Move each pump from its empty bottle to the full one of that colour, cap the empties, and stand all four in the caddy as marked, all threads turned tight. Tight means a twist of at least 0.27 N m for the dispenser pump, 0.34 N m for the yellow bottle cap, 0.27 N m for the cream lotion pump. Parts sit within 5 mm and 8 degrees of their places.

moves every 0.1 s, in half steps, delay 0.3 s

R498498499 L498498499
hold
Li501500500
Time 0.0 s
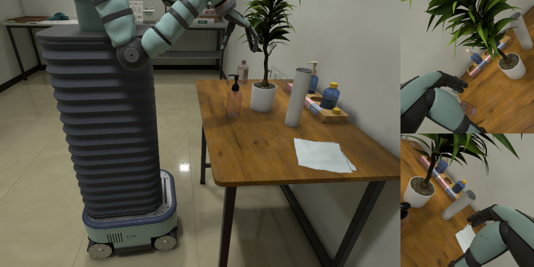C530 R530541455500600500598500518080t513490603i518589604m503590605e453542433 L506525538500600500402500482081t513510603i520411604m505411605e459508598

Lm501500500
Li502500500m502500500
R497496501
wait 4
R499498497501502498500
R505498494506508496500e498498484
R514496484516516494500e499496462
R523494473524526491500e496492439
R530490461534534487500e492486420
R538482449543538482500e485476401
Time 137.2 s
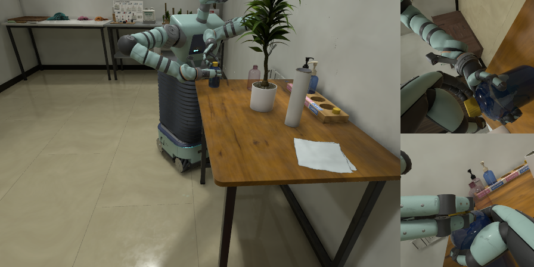C530 R519597582539521590592499460034t515519602i518566603m504565605e414559551 L517584578555553436576500565048t513491604i520430605m506431605e579532620

L503498503500534500500
L508498506500566500500e603518563
L513498506500580500500e615512586
L513498506500578500500e591502586
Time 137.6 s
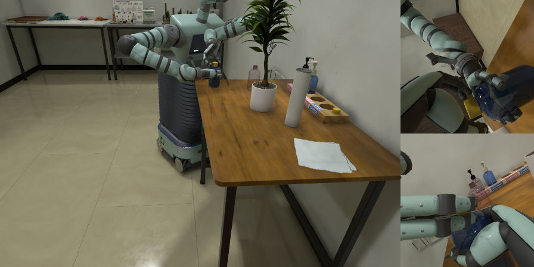C530 R519597582539521589592499460034t515519602i518566603m504565605e414559551 L517584578548553430582500557049t512492604i520430605m506430605e584533623

L506498505499550502500
L501498503499518502500
L500498500
hold
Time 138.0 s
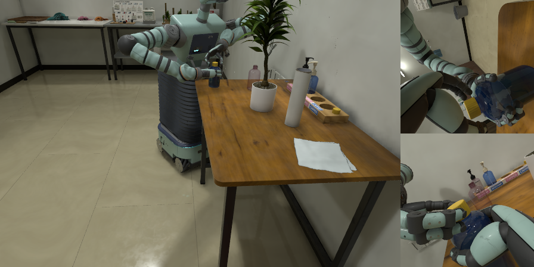C530 R519597583540522589592499460034t515519602i518566603m504565605e414559552 L518584579508553415600500510048t512491604i520431605m506430605e602534638

Lt500497500i500503500m500503500
L503498499t500495500i500505500m500505500
L503498497t500495500i500505500
L501498498t500495500i500505500m500505500
L500498500t500496500i500505500m500505500
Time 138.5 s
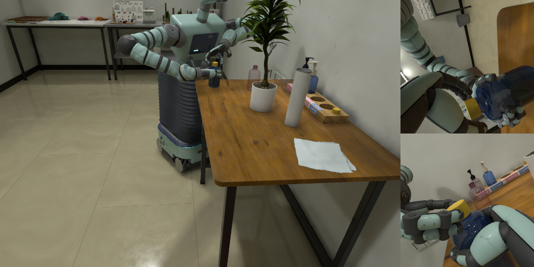C530 R519597583540521589592499460034t515519602i518566603m504565605e414559551 L518584579507553415600500508046t513490604i520432605m505432605e603534639

Lt500496500i500505500m500505500
Lt500496500i500505500m500505500
Lt500496500i500503500m500505500
Lt500496500i500500499m500499500
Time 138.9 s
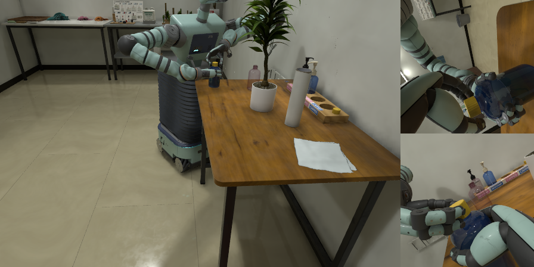C530 R519597583540521589592499460034t515519602i518566603m504565605e414559552 L518584578507553415600500508034t513485604i520439605m505438605e603534639

Lt500496500i500499500m500499500
Lt500496500
Lt500496500
Lt500495500
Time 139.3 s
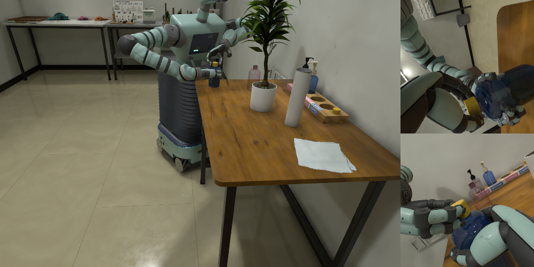C530 R519597583539521589592499460034t515519602i518566603m504565605e414559551 L518584578507553415600500508028t513480604i520440605m506440605e603534639

Lt502482494i499510498m499510497
Lt504465482i497521493m499519492
Lt507454469i497528489m499526487
L499498502500496500500t507456469i497527489m499524487
L496496500500472500500t508455469i500528489m500525487
L493494501500448500500i504528489
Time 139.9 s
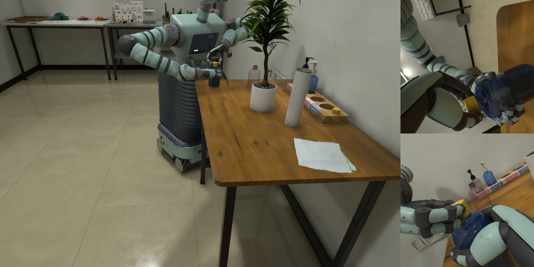C530 R519597583540521589592499460034t515519602i518566603m504565605e414559552 L518584578507553415600500508021t512475604i519441605m505442605e603534639

L491496500500438500500t509455468i501527489m500524488e429500433
L491498500500434500500e417494430
L494498499498434499500i496525490m501520490e404494435
L496500500499434497500t509453467i495523491
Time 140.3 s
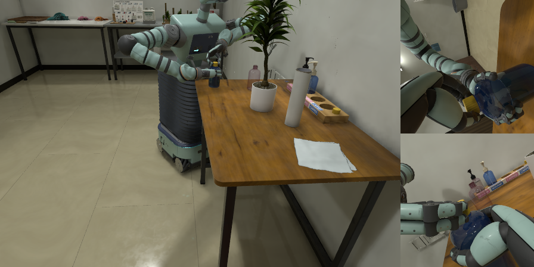C530 R519597583539522589592499460034t515518602i518566603m504565605e414559551 L518584578528554420594500533019t511475604i520442605m503445604e594535629

L495498498499432497500e388472457
L491496500499438497500i498525490
L491502505502462496500t509457469i493524490m500516490
L493500506503486497500
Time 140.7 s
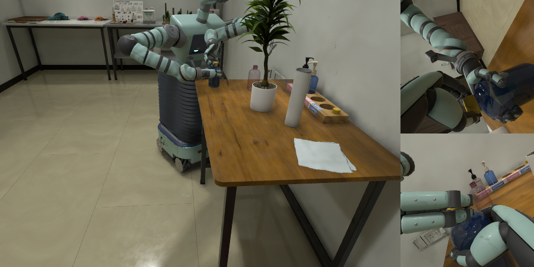C530 R519597583539521590592499461034t515518602i518565603m504564605e414559551 L518584577562554442568501573016t510474604i522443604m504447603e573531618

Lt510465474m500511493
hold
L488496503501506498500
L490496507501538498500t510466475m500509495
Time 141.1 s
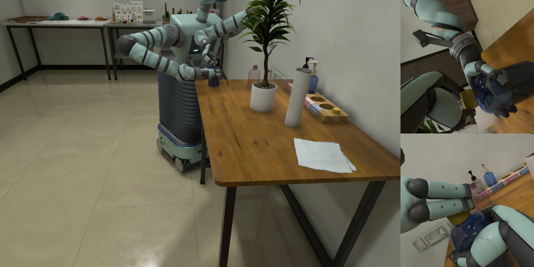C530 R518596583540521589591498460034t513516602i519563603m505563605e413559552 L519584577574553458549501587002t510465600i514446604m505454600e565528616

L495496511502566501500t507473483i503518493m501507496e609550527
L498496510500550500500t502490496i502506498m501501499
Lt499502500i500499500m500497501
Lt498502500m500497501
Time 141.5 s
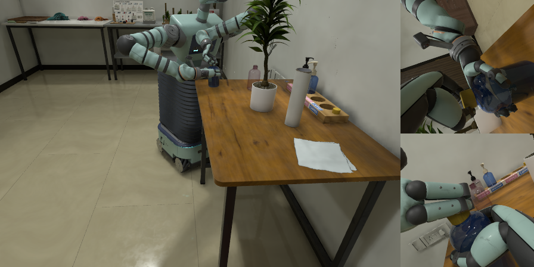C530 R518596583541521589591498459034t513516602i519562603m505563605e413559552 L519584577565553445565500576000t510464600i513446603m503458599e578534619

Lt499502500i499499500m500496501
Lt500501500i499499500m500496500
Lt500507501i500494500m500491501
Lt501518502i502485501m500480503
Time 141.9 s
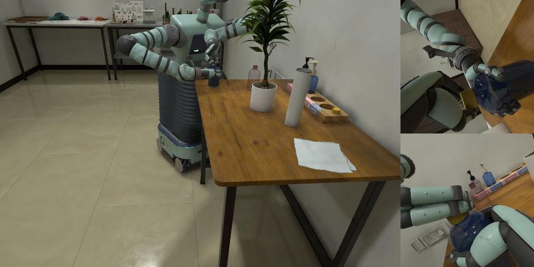C530 R518597583541521589591498459033t514516602i519562603m504562605e413559552 L519584577556553436575500566006t510469601i513444604m504455600e581535620

Lt503525502i504484501m502474502
Lt502516502i503490501m503476501
Lt502506501i504498500m502491501
Li503503500m501502501
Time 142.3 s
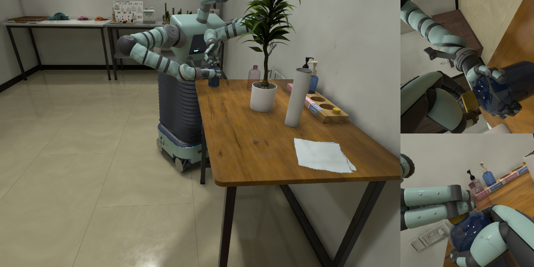C530 R519597583540521589591499459033t516517602i518563603m504563605e414559552 L518584578556553436575500566031t510480603i514433605m503440604e581535620

Li503504500
hold
L501500503500506500500
L503500503500534500500m500501500
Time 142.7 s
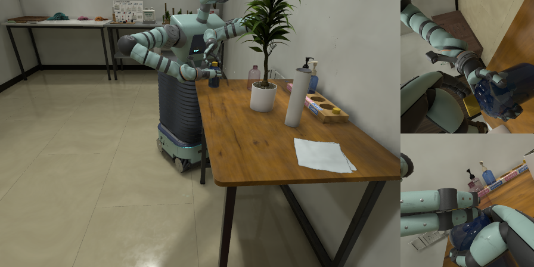C530 R519597583540521589591500460033t516517602i517563603m504563605e414559551 L518584578556553436576500565050t513491604i519429605m506428605e581535620

L507498503499566502500e604518566
L513498506499580502500e611508589
L510498507500578500500
L505496504500550500500
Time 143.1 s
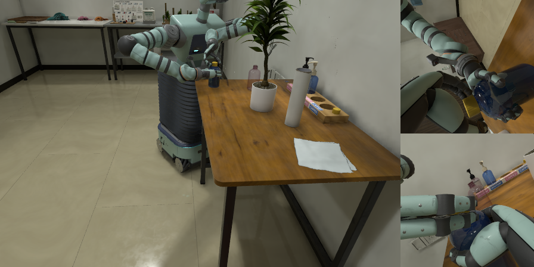C530 R519597583540521589591500460033t516517602i517564603m504563605e414559551 L518584578538553424590500544048t513491604i520430605m506430605e592537627

hold
hold
Rt501542481m500485494
hold
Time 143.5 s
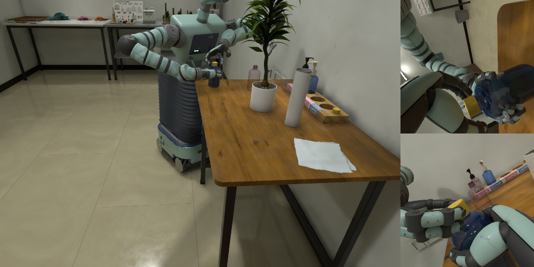C530 R519597583540521589591500460033t516517602i517564603m504563605e414559551 L518584578508553415600500509048t513491604i520431605m506430605e603536638

L501498503
Lt500495500i500505500m500505500
L497498503
Lt500495500i500505500m500505500
L498498504t500496500i500505500m500505500
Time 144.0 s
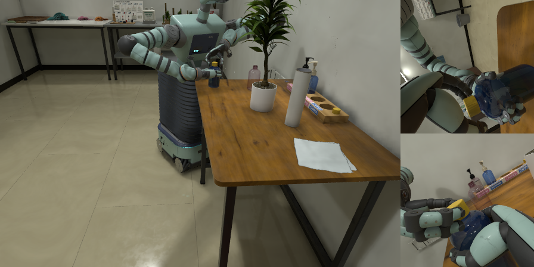C530 R519597583539521589592500460033t516517602i517564603m504563605e414559551 L518584578507553416600500509048t513491604i520431605m506431605e604536639

Lt500496500i500505500m500505500
Lt500496500i500506500m500505500
Lt500496500i500506500m500505500
Lt500496500i500501500m499500500
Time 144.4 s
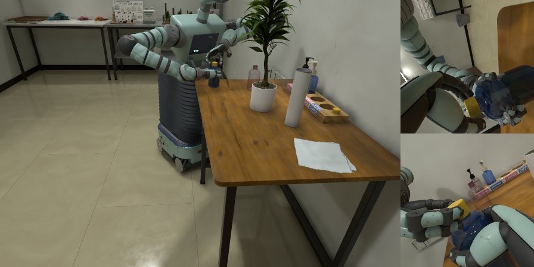C530 R519597583539521589592500460033t516517602i517564603m504563605e414559551 L518584579507553416600500509035t513485604i520438605m506438605e604536638

Lt500496500m500499500
Rt500542481 Lt499496500
Lt499496500
Lt500495500
